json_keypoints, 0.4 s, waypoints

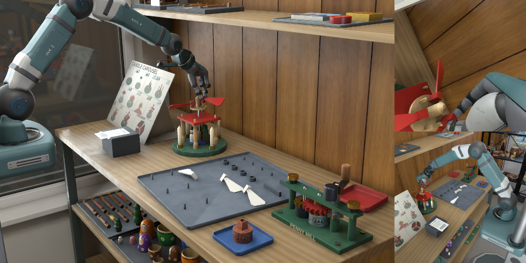R 725 49 210, 13 -21 -97, 93 35 5, 0, tips 15 35 124, 16 57 126, 6 44 63. Base. Camera -173 -1428 637, 48 82 -31, 86 -51 -3
{"arm": {"points": [710.2, 74.1, 326.2, 715.8, 45.6, 209.4, 734.9, 52.8, 210.3], "thumb": [15.1, 35.1, 124.2], "index": [15.9, 56.6, 125.7], "middle": [6.3, 44.4, 63.5]}, "base": [0.0, 0.0, 0.000]}

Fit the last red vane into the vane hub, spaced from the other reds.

{"arm": {"points": [710.2, 74.2, 320.9, 716.1, 45.7, 204.0, 734.7, 52.8, 204.9], "thumb": [16.1, 48.1, 119.8], "index": [17.9, 43.4, 120.8], "middle": [6.3, 44.3, 63.3]}}
